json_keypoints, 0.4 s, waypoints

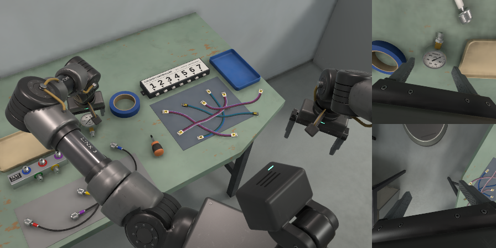R 457 4 314, 0 0 -100, 0 100 0, 110. L 433 704 62, 20 19 -96, -68 73 0, 86. Camera -242 99 1124, 58 21 -78, 41 -91 6
{"right": {"points": [457.1, 4.6, 434.0, 457.1, -60.5, 314.0, 456.9, 69.5, 313.9]}, "left": {"points": [408.8, 681.9, 177.4, 396.9, 743.2, 62.0, 469.2, 665.6, 62.0]}}

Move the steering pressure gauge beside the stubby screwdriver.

{"right": {"points": [457.3, 4.8, 433.9, 457.3, -60.4, 313.9, 457.2, 69.6, 313.8]}, "left": {"points": [414.1, 685.4, 132.5, 402.2, 746.7, 17.1, 474.4, 669.2, 17.2]}}
